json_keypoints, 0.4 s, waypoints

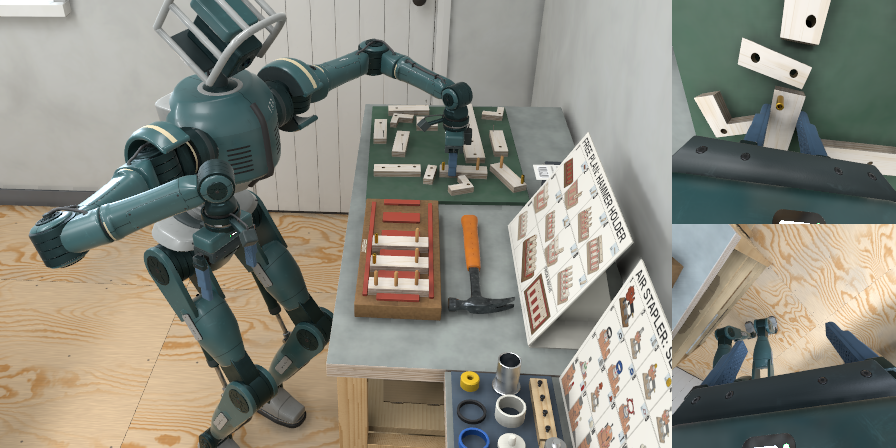R 344 -338 1042, 0 0 -100, 0 -100 0, 110. L 381 480 894, 0 0 -100, -47 88 0, 37. Base. Camera 1162 -1087 1899, -50 66 -56, 81 59 -3
{"right": {"points": [343.8, -338.2, 1162.3, 343.7, -273.2, 1042.3, 343.7, -403.2, 1042.3]}, "left": {"points": [380.4, 479.5, 1013.7, 367.2, 504.5, 893.7, 393.9, 454.5, 893.7]}, "base": [0.0, 0.0, 0.000]}

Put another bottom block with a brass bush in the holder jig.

{"right": {"points": [343.7, -338.4, 1162.1, 343.7, -273.4, 1042.1, 343.7, -403.4, 1042.1]}, "left": {"points": [380.3, 465.1, 1094.2, 369.2, 486.0, 974.2, 392.1, 444.1, 974.3]}}
